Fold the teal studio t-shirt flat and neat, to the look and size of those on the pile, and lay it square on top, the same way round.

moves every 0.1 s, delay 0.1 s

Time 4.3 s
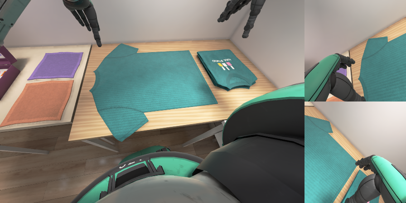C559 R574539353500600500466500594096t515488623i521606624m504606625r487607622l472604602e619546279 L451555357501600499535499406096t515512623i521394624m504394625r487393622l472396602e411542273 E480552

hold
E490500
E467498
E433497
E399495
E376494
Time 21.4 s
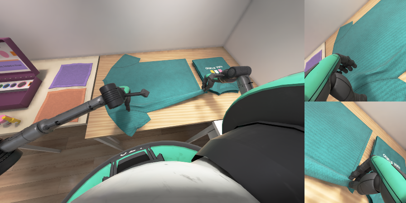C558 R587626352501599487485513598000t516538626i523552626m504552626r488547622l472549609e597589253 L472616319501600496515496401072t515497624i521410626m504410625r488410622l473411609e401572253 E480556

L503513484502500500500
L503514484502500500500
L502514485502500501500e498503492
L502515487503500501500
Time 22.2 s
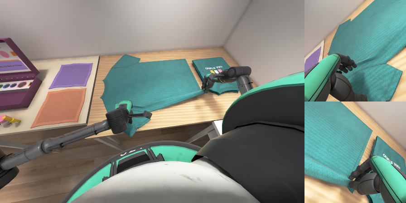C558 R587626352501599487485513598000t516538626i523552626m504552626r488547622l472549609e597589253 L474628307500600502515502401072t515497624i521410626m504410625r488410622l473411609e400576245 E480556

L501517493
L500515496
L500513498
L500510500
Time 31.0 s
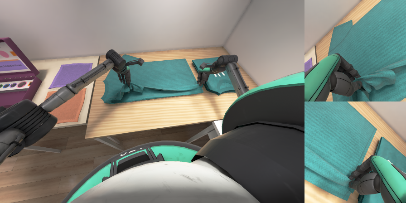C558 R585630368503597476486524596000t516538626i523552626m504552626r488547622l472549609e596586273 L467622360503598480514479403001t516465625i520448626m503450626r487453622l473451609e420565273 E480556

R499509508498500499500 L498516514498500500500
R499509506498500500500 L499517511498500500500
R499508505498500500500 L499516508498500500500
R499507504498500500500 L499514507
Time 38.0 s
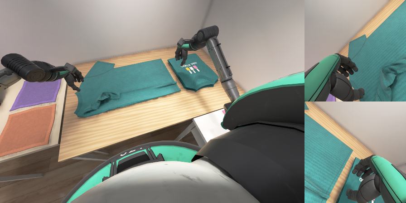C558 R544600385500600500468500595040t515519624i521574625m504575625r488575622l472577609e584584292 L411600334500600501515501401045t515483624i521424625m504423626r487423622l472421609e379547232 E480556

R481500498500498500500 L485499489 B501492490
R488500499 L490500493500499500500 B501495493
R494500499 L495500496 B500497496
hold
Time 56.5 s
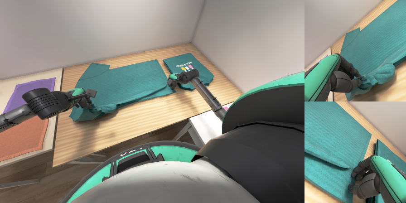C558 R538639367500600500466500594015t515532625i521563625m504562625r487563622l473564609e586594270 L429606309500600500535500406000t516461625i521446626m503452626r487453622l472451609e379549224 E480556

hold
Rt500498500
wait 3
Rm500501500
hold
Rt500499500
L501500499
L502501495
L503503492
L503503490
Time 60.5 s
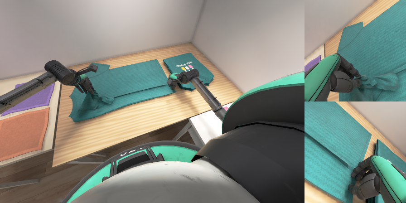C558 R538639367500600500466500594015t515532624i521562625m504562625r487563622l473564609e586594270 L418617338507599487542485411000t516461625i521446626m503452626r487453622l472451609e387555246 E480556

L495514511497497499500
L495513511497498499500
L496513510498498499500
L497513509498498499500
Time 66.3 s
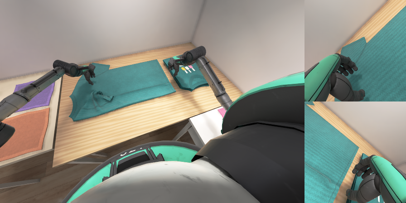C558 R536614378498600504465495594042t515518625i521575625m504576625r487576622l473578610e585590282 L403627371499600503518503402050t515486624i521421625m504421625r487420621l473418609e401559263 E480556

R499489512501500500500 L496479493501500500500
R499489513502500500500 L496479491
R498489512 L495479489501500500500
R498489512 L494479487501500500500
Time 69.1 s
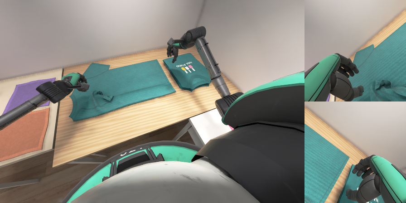C558 R534601394497600508465492593042t515518625i521575625m504576625r487576622l473578610e579584296 L407616345492595532521533408033t515477624i521429625m504429625r487428621l472426609e383559231 E480556

L508516494508498502500
L507516496509499502500e506514494
L505516497509499502500
L503516498507498502500
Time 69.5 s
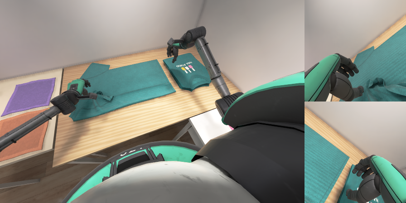C558 R534601394497600508465492593042t515518625i521575625m504576625r487576622l473578610e579584297 L410622343489590543522544413034t515478624i521429625m504429625r487428621l472426609e386565227 E480556

L502515499506498502500
L502515501504499501500
L501515502503500501500
L500514503
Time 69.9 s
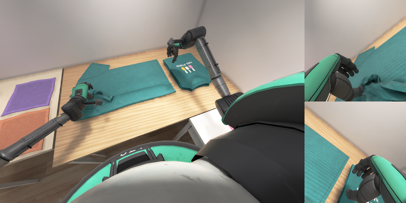C558 R534600394497600508465492593042t515518625i521575625m504576625r487576622l473578610e579584297 L411628344487586549523551417034t515478624i521429625m504429625r487428621l472426609e389571226 E480556

L499513503501500500500
L499510504501500500500
L499508503
L499506504501500501500
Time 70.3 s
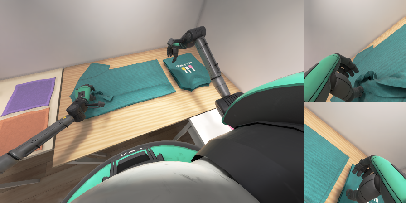C558 R534600394497600508465492593042t515518625i521575625m504576625r487576622l473578610e579584296 L411633345486585550523552418034t515478624i521429625m504429625r487428621l472426609e392574227 E480556

L499504505
L498503506
L498502506
L498501506
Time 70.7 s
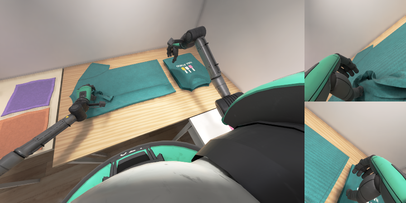C558 R534600394497600508465492593042t515518625i521575625m504576625r487576622l473578610e579584296 L410635347486585551522553418034t515478624i521429625m504429625r487428621l472426609e393576228 E480556

L499501505
L499501505
L499500504
L499499503
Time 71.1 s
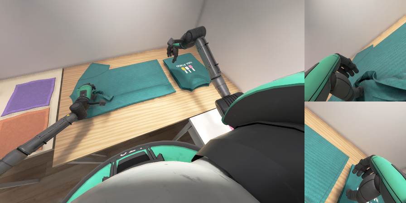C558 R534601394497600508465492593042t515518625i521575625m504576625r487576622l473578610e579584296 L410636349486585551522553418034t515478624i521429625m504429625r487428621l472426609e394576230 E480556

hold
L500500500
hold
Lt500497500i500503500m500502500r500502500l500503500
L500500501t500495500i500505500m500505500r500504500l500505500
L500501501i500505500r500504500l500505500
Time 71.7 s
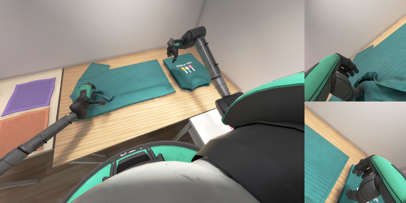C558 R534601394497600508465492593042t515518625i521575625m504576625r487576622l473578610e579584296 L409636350486585551522553418032t515477624i521430625m504430625r487429621l472428609e394577231 E480556

L499501502t500496500i500506500m500505500r500504500l500505500
L499501502t500496500i500505500m500505500r500504500l500505500
L499501502t500496500i500506500m500505500r500504500l500505500
L500501502t500496500i500506500m500505500r500504500l500505500
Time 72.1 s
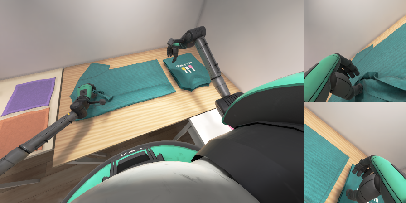C558 R534601394497600508465492593042t515518625i521575625m504576625r487576622l473578610e579584296 L409636351486585551522553418020t515471624i521437626m504436625r487434621l472434609e395577231 E480556

L499501502t500496500i500506500m500505500r500504500l500505500
L499501502t500496500i500506500m500505500r500504500l500505500
L499501501t500496500i500506500m500505500r500504500l500505500
L500501502t500496500i500506500m500505500r500504500l500505500
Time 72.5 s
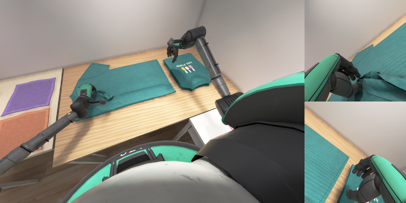C558 R534601394497600508465492593042t515518625i521575625m504576625r487576622l473578610e579584296 L409637352486585551522553418008t515467624i521444626m504442625r487439621l472440609e395577232 E480556

L500501502t500495500i500506499m500505500r500504500l500505500
L500501502t500495500i500507498m500505500r500505500l500505500
Lt500495500m500505500r500505500l501505500
Lt500494500m500505500r500505500l501505500
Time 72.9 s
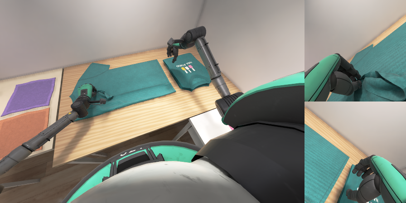C558 R534601394497600508465492593042t515518625i521575625m504576625r487576622l473578610e579584296 L409637352486585551522553418000t515464625i521449626m504448625r487444621l472446609e396578233 E480556

Lt500492500m500504500r500505500
Lt500491499r500505500
Lt501492497i499503499m500501499r500505500l500501500
Lt501487496i499507498m500503499
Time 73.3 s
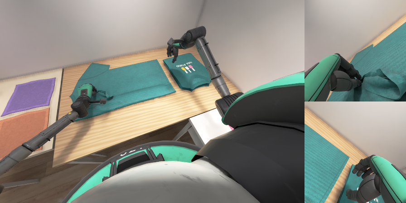C558 R534601394497600508465492593042t515518625i521575625m504576625r487576622l473578610e579584296 L409637352486585551522553418000t514461626i522449626m504452626r487450622l473450609e396578233 E480556

Lt502483494i499510497m501504498
Lt502483494
hold
Lt502483494i498510496m500504498
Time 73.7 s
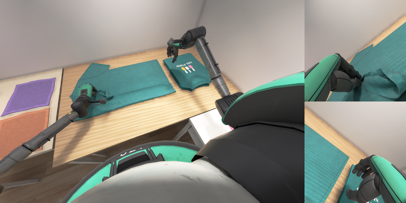C558 R534601394497600508465492593042t515518625i521575625m504576625r487576622l473578610e579584296 L409637352486585551522553418000t514460625i522449626m505453625r487453622l473451609e396578233 E480556

hold
L500499500
L499496502498500499500
L499493503496500498500
L499491505495500498500
L500491505494500499500
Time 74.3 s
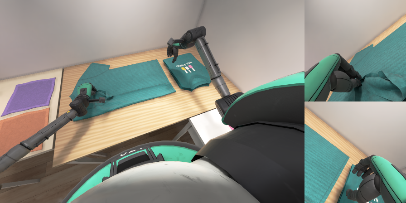C558 R534600394497600508465492593042t515518625i521575625m504576625r487576622l473578610e579584297 L408636353487586549523550417000t514460625i522450626m504453625r487453622l473451609e395576234 E480556

L500491506493500499500
L499492507493500498500e494485514
L499494508492500497500
L499496508491500497500
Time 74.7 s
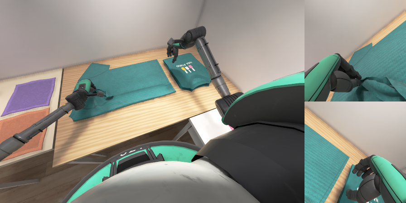C558 R534600394497600508465492593042t515518625i521575625m504576625r487576622l473578610e579584296 L408633355489591541524542413000t513460625i522450626m504453625r487453622l473451609e393571238 E480556

L500498509491500498500
L499499509491500498500
L499500509491500498500
L499500509491500498500
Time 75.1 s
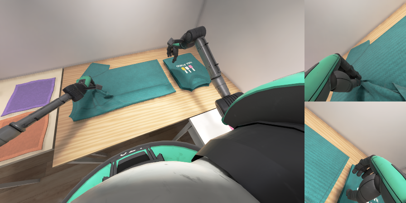C558 R534600394497600508465492593042t515518625i521575625m504576625r487576622l473578610e579584296 L408632358492595529525530408000t513460625i522450625m504453625r487453622l473451609e392566245 E480556

L499500509492500498500
L499500508493500498500
L499500507494500498500
L500500506495500498500
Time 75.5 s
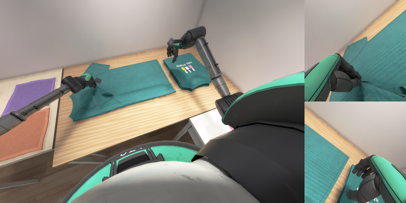C558 R534601394497600508465492593042t515518625i521575625m504576625r487576622l473578610e579584296 L408633361495598518526519405000t513460625i522450625m504453625r487453622l473451609e394563251 E480556

L500500503
hold
hold
hold
hold
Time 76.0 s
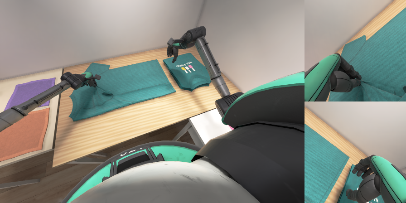C558 R534601394497600508465492593042t515518625i521575625m504576625r487576622l473578610e579584296 L408633363497599514526514405000t513460625i522450625m504453625r487453622l473451609e396562254 E480556

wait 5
L499501502499500500500
L498502503498500500500
L498503505496500499500
L497504505496500499500
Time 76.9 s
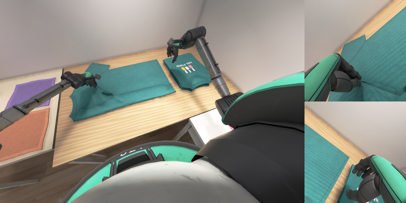C558 R534600394497600508465492593042t515518625i521575625m504576625r487576622l473578610e579584296 L407634364497599512526512404000t513460625i522450625m504453625r487453622l473451609e396562255 E480556

L497504506496500499500
L496505506495500499500
L497504507495500499500
L497504506496500499500
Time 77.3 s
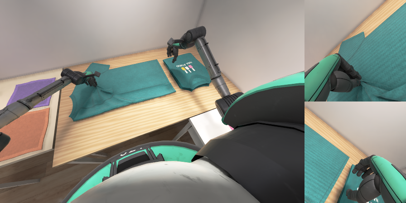C558 R534600394497600508465492593042t515518625i521575625m504576625r487576622l473578610e579584296 L406636366499600505526505404000t513460625i522450625m504453625r487453622l473451609e399561259 E480556

L498503505497500499500
L498503504497500499500
hold
hold
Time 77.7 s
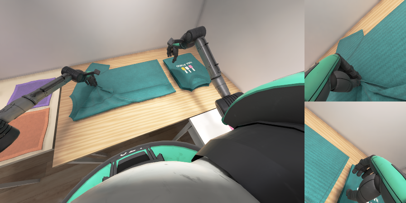C558 R534600394497600508465492593042t515518625i521575625m504576625r487576622l473578610e579584296 L405637368500600500526500404000t513460625i522450625m504453625r487453622l473451609e403561264 E480556

hold
hold
L500500500501500500500t503491497i499501500m500497500r499494501l498494501
L500500501t502509500i500488502m499483501r499480502l496483502
L499500501501500500500t502518500i499478501m499472501r498473500l499474500
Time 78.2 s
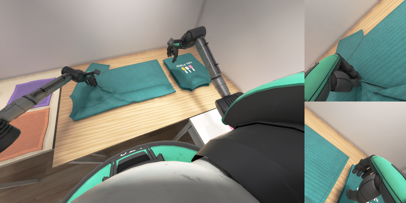C558 R534600394497600508465492593042t515518625i521575625m504576625r487576622l473578610e579584296 L405637368500600501526501404000t513459625i521449626m504451625r487450622l472448610e403561264 E480556

Lt502524499i500475499m500479500r501479500
L499499501501500501500t500519499m501488499r502491499
L499499502502500501500t500510499m501493499r502494499l502493499
L499500503t500503500
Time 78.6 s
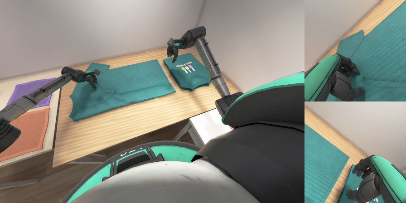C558 R534601394497600508465492593042t515518625i521575625m504576625r487576622l473578610e579584296 L405637368499600502526502404041t515482624i521425625m504428625r488426622l471424610e403561264 E480556

L499500504503500500500
L499499505504500501500m500499500
L497498506505500501500
L497498508505500502500
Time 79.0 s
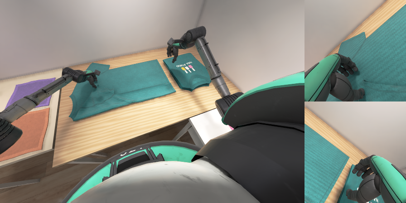C558 R534601394497600508465492593042t515518625i521575625m504576625r487576622l473578610e579584296 L404637370498600506526507404045t515483624i521423625m504423625r488423621l472421609e404562264 E480556

L497497508505500502500e502498503
L497496507505500501500
L496491504505500501500
R500500500 L496488501504500501500
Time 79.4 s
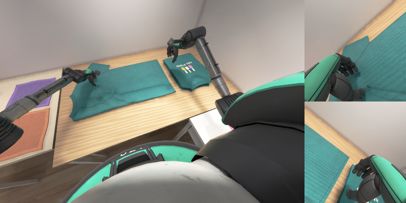C558 R534601394497600508465492593042t515518625i521575625m504576625r487576622l473578610e579584296 L403636374497599513526514404045t515483624i521423625m504423625r488422621l472421609e404562265 E480556

L495482499504500501500
L494478498504500501500
L493476496503499501500
L494476495503500501500
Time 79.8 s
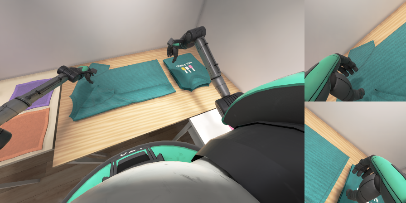C558 R534601394497600508465492593042t515518625i521575625m504576625r487576622l473578610e579584297 L400628374495598519526520405045t515483624i521423625m504423625r488422621l472421609e400560261 E480556

L493476493
L492476492502500500500
L491476491502500500500
L491476490e485488487
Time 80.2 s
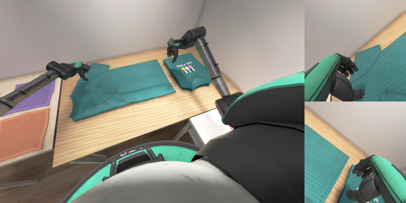C558 R534601394497600508465492593042t515518625i521575625m504576625r487576622l473578610e579584296 L397618371494597522526523406045t515483624i521423625m504423625r488422621l472421609e394557256 E480556

L491477489501500501500e486487487
L491478489501500501500
L492480490501500500500
L493483491501500500500
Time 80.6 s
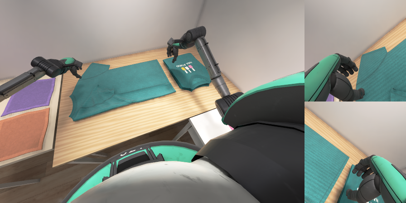C558 R534601394497600508465492593042t515518625i521575625m504576625r487576622l473578610e579584297 L393609367493597524526525407045t515483624i521423625m504423625r488422621l472421609e389553250 E480556

L496490494
L499496498
hold
hold
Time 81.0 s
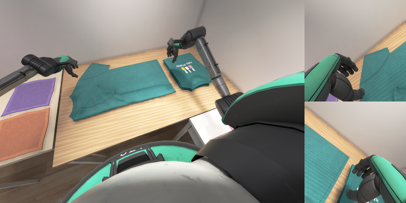C558 R534601394497600508465492593042t515518625i521575625m504576625r487576622l473578610e579584297 L392606365493597525526526407045t515483624i521423625m504423625r488422621l472421609e386551247 E480556

hold
R499500497500498500500t500498500i500502500m500502500r500502500l500502500 L501499496500502500500t500503500i500497500m500497500r500497500l500497500
R497500494500496500500t500492500i500508500m500507500r500508500l500508500 L502499491499505500500t500508500i500492500m500492500r500492500l500491500
R496501493500494500500t500487500i500513500m500513500r500513500l500510500 L503500488499507500500t500514500i500487500m500487500r500487500l501490500
R496501492500493500500t500483500i500517500m500516500r500516500l500512498 L502500487499507500500t500517500i500484500m500483500r500484500l501489498
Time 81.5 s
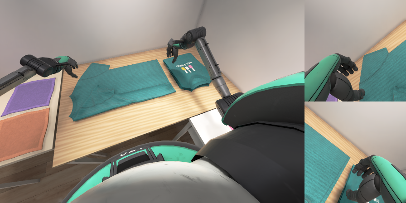C558 R533601393497600508462492592046t515516625i521577625m504578625r487578622l473581610e579584296 L393605363494597525523525406051t515486624i521420625m504420625r488420621l472417609e385551246 E480556

R496502492500492499500t500482500i500518500m500518500r500518500l500512496 L503501487498508501500t500518500i500482500m500482500r500482500l500489496
R496503491500491500500t500483499i500513500m500517500r500514500l500510496 L503502486498509501500t500515499i500486500m500485500r500489500l499487494
R495504491500491500500r500510499 L505502486498509500500r500492500
R496504490500491500500i500505499r500506499l499507496 L504502485498509500500r500496500
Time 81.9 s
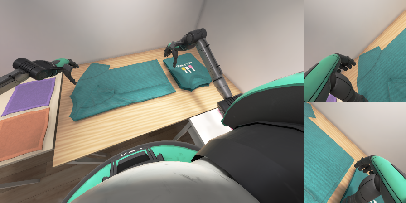C558 R531602389496600507452492587089t515495625i521599626m504599626r487599622l473595607e581584295 L394606358495597523511524404094t515507624i521398625m504399626r488399622l472402606e383549241 E480556

R495504489499490500500l499505497 L504502485498510500500i500499500
R495504489499489500500 L504503484498511501500
R494505490500489499500 L504503484498511501500
R494506490500489499500 L504504484498512501500
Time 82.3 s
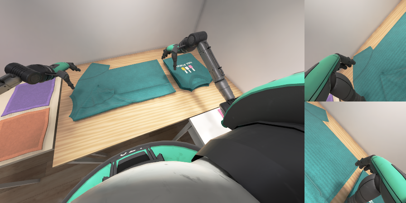C558 R529603385496600506440492580096t515490624i521604625m504605626r487605621l473600605e583584293 L396607352498598521498521402096t515511624i521397625m504396626r488396622l472397603e381547236 E480556

R494507489499488500500 L505505484498512500500
R495507488499488500500 L504505484497512500500
R495508488500488500500 L505506484497512500500
R494508489500488500500 L505506484498513501500
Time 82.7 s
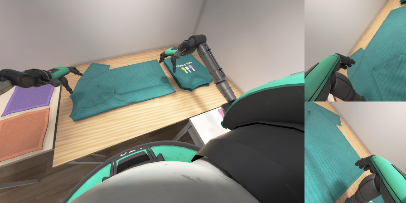C558 R527606381496600505428493569096t515490624i521604625m504605626r487605621l473600605e584584292 L398609345501598518481518403096t515511623i521396625m504396626r488396622l472397603e379545232 E480556

R494509489499487500500 L505508484498513501500
R494509489499487499500 L505507485497513501500e499498496
R494510489500487499500 L505508486497513501500
R494510489500487500500 L505508486498514501500
